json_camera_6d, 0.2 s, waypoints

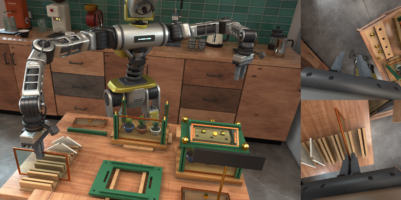R -407 204 917, -5 89 45, -14 44 -89, 4. L 452 -118 1269, -5 89 46, -78 26 -57, 36. Base. Camera 735, 5 -89 -46
{"right": {"position": [-0.407, 0.204, 0.917], "rotation": [0.989, 0.106, -0.099, -0.136, 0.440, -0.888], "gripper": 0.004}, "left": {"position": [0.452, -0.118, 1.269], "rotation": [0.628, 0.383, -0.677, -0.777, 0.258, -0.575], "gripper": 0.036}, "base": [0.000, 0.000, 0.000]}

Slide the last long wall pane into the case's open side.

{"right": {"position": [-0.401, 0.150, 0.894], "rotation": [0.990, 0.101, -0.100, -0.136, 0.452, -0.882], "gripper": 0.000}, "left": {"position": [0.453, -0.119, 1.270], "rotation": [0.620, 0.389, -0.681, -0.783, 0.254, -0.568], "gripper": 0.036}, "base": [0.000, 0.000, 0.000]}
